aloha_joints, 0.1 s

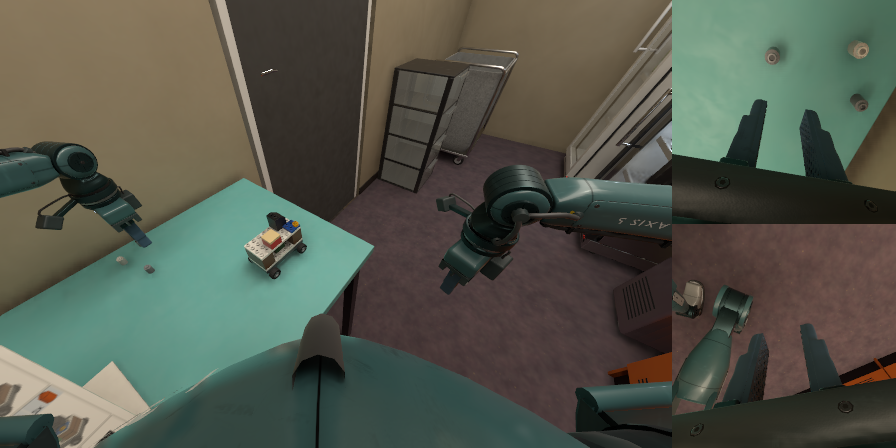R joints 95 68 -101 135 -93 84 33, 320 -242 113, 0 -1 -100, 56 -83 1, 30. L joints 102 64 -116 79 99 -75 -24, 489 451 86, 0 -1 -100, 60 80 -1, 31. Torso joints 289. Base. Head -3 46. Camera 110 -4 499, 70 -4 -72, -5 -100 0
[1.773, 1.113, -2.029, 1.380, 1.724, -1.317, -0.415, 0.28, 1.665, 1.178, -1.771, 2.353, -1.626, 1.474, 0.583, 0.27, 0.289, 0.000, 0.000, 0.000, -0.053, 0.798]

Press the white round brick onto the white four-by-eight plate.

[1.752, 1.137, -2.052, 1.258, 1.751, -1.294, -0.565, 0.28, 1.667, 1.177, -1.770, 2.353, -1.624, 1.475, 0.583, 0.27, 0.289, 0.000, 0.000, 0.000, -0.052, 0.798]
